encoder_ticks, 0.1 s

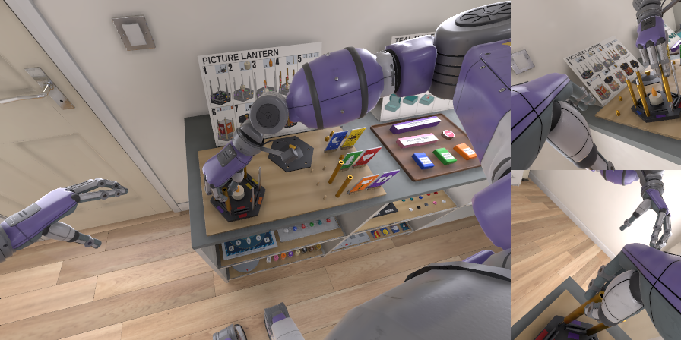R joints 101 46 -113 115 -73 34 133, 346 -43 968, 2 7 -100, -14 99 6, 2, tips 15 37 124, 24 55 125, 6 54 125, -10 43 56. L joints 3 32 16 119 85 -72 -35, 366 207 993, 11 -45 -88, -67 62 -40, 96, tips 15 12 123, 21 -106 124, 4 -106 125, -13 -107 122. Torso joints 515. Base. Head -21 55. Camera 99 -26 1400, 54 -20 -82, -35 -94 0
3196,2573,761,3354,1219,2437,3563,2,15,37,124,24,55,125,6,54,125,-10,43,56,2087,2415,2234,3400,3013,1231,1648,96,15,12,123,21,-106,124,4,-106,125,-13,-107,122,515,0,0,2048,1814,2671

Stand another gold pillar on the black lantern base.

3159,2562,751,3329,1202,2412,3543,0,16,52,119,22,47,122,6,47,122,-10,43,56,2087,2415,2234,3401,3014,1231,1648,96,15,12,123,21,-106,124,4,-106,125,-13,-107,122,515,0,0,2048,1814,2671
